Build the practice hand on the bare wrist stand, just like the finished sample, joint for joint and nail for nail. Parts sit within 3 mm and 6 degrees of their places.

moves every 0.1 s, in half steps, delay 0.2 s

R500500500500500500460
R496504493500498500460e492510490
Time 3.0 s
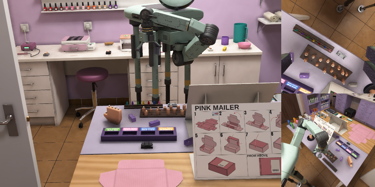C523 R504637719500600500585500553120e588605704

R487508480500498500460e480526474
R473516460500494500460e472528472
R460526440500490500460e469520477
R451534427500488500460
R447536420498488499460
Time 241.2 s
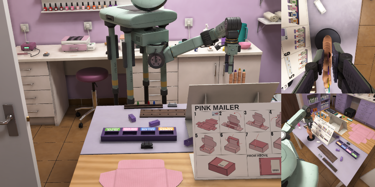C523 R612647673500600500502500600014e599620755

R498472499
R487472503
R473484507
R449502511
R429520517
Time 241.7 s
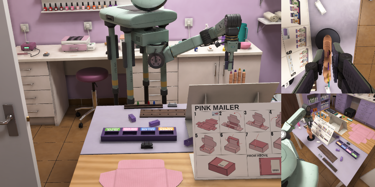C523 R611642673500600500502500600014e598618755

R411532522
R407534525
R400536525
R401536524
R403536524
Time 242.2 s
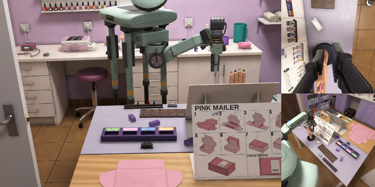C523 R591647678501600500502500600014e600619762

R403536524
R401538524
R403536522e496490493
R401536524
R398536525
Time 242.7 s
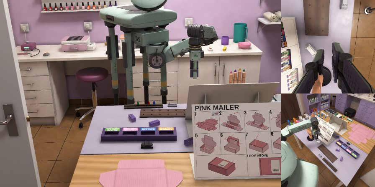C523 R564657685501600500502500600014e600620764

R401536524e498508460
R403538524e500522444
R405540523
R406542521e490510435
R408546521e487520422
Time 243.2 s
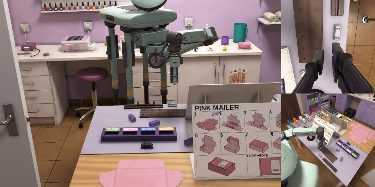C523 R540666691501600500502500600014e599620756

R410554522e482518421
R416558521e479532414
R425558519e474530417
R449550511
R471542507
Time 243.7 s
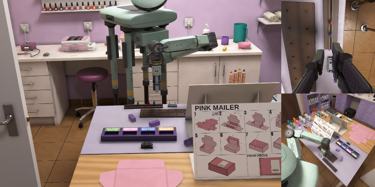C523 R513681698501600500502500600014e594624735

R489528503
R498518499
R501508498
hold
R500500500
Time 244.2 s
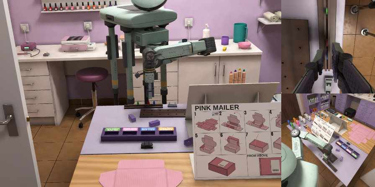C523 R505691700500600500502500600014e591626727

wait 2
R501510498
R501520498
R498524499
R500526500
R500520500
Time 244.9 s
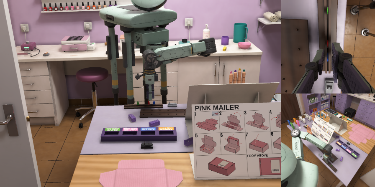C523 R505694700500600500502500600014e591628726

R500514500
R500506500
R500504500
hold
hold
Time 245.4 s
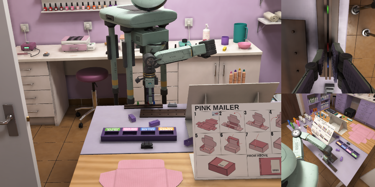C523 R505699700500600500502500600014e591629725

hold
R498500499
R496500499
hold
hold
hold
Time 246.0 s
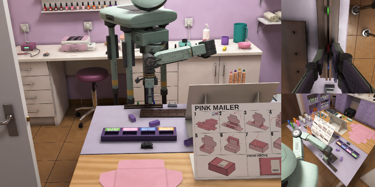C523 R504699699500600500502500600014e591629725

R500500500500500500486
hold
hold
hold
hold
hold
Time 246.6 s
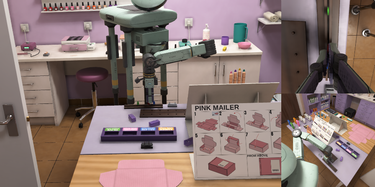C523 R504699699500600500502500600002e591629725

hold
hold
hold
hold
R500486500
R500468500
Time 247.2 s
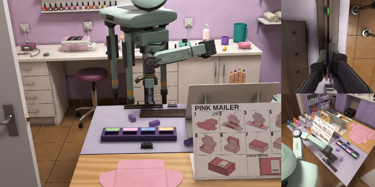C523 R504699699500600500502500600001e591629725

R508448500
R521434499
R542426499
R560424499
R572428500502502499500
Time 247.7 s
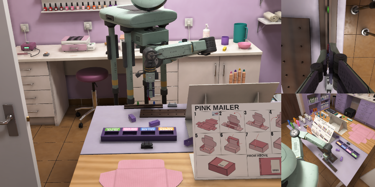C523 R507688699500600500502500600001e592626729

R579434500
R587444498
R594458498e522506580
R600472497e518498589
R604478498e509488591
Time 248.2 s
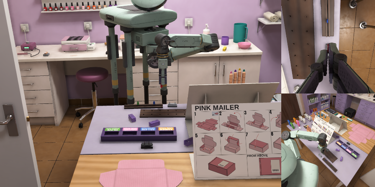C523 R524671699500600500503500600001e600627748

R606484499e505492584
R603486500e500490579
R603486500e494486571
R606486499e496498553
R604486498e495496544
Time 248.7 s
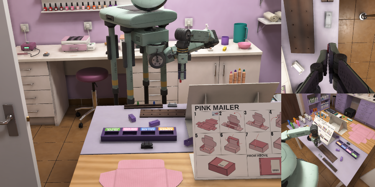C523 R554663699499600500503500600001e603626771

R604488498e490484539
R604486498499502498500e494494530
R606486499e500506515
R606486497501500498500e500504506
R604488496e491478504
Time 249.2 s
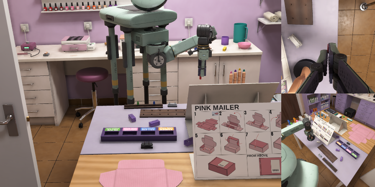C523 R583659699499600500504500600001e601624783

R603486492e491476496
R604484488e499490479
R603486478e506502462
R600488464e504496445
R591488452e502496428
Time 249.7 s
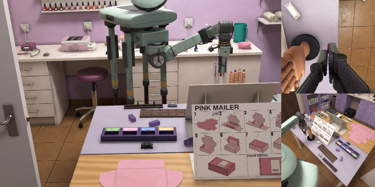C523 R611655697499600500504500600001e600622782

R586488440
R574494431499502498500
R560500431
R544506443
R529512460
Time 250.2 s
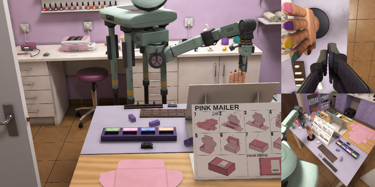C523 R635652684498600500504500600001e601622760

R514514479
R504514491
R499510496501500498500
hold
hold
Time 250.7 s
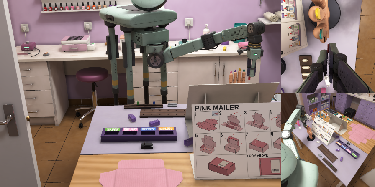C523 R642654675500600500505500600001e599623748

R500500500
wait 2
R497502497500496500500
R493504494500494500500
R489506493
R491506494
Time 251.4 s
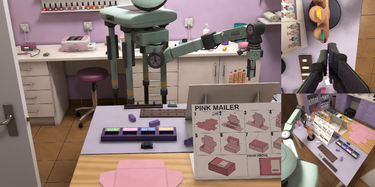C523 R642655674500600500503500600001e599624748

R495510497
R499514498
R500516500
R500512500
R500508500
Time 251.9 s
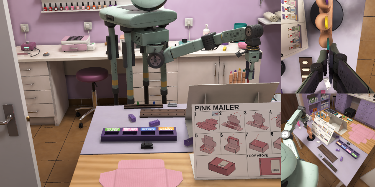C523 R640658673500600500502500600001e599625748

R501506498
R501506498
R501506498
R501506498
R501506498
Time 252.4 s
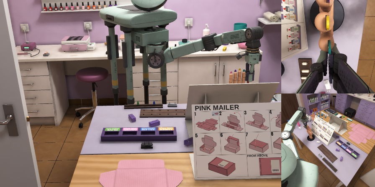C523 R640660673500600500502500600001e600626749

R500508500
R499508502
R499506502
R499506502
hold
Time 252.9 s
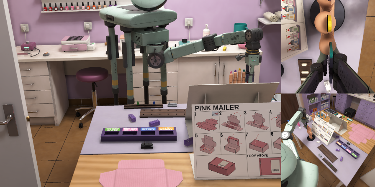C523 R640662673500600500502500600001e600627749

hold
hold
R500498500500500500510
R500498500500500500508
hold
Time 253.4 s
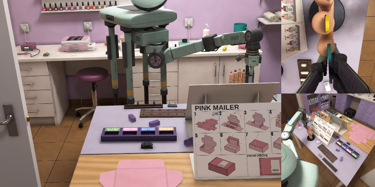C523 R640663673500600500502500600001e601627750

hold
hold
hold
hold
R500486500500500500540
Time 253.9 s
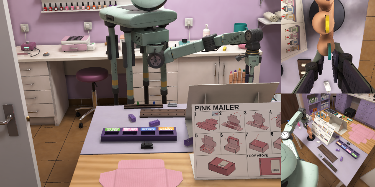C523 R640663673500600500502500600014e601627750

R500468500500500500540
R498444499500500500540
R498426499500500500540
R491418504500500500540
R483424510500500500540
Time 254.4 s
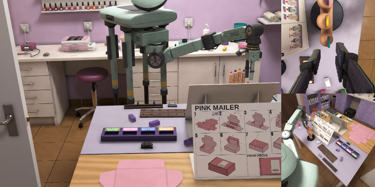C523 R640654673500600500502500600032e599624748

R471438515500500500540
R459450520500500500536
R442454530
R428454537
R423460542e493468564
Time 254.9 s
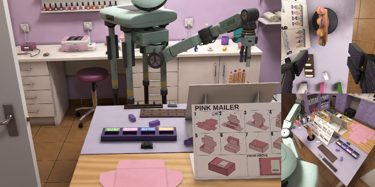C523 R632636677500600500502500600076e595615748

R425466540e489468559
R437474533e490476545
R455482523
R474490514
R483494508
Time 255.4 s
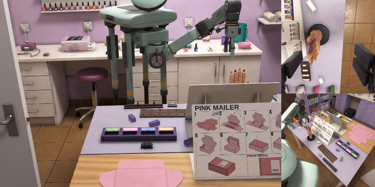C523 R615627686501600500502500600090e593607764

R493496504
hold
hold
hold
hold
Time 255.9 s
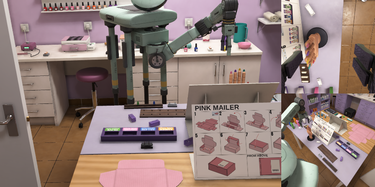C523 R610625688500600500502500600090e592606766

hold
hold
hold
hold
hold
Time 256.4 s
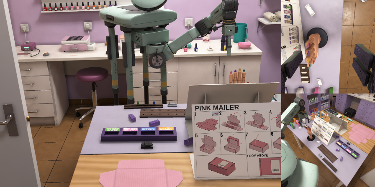C523 R610625688500600500502500600090e592606766

done
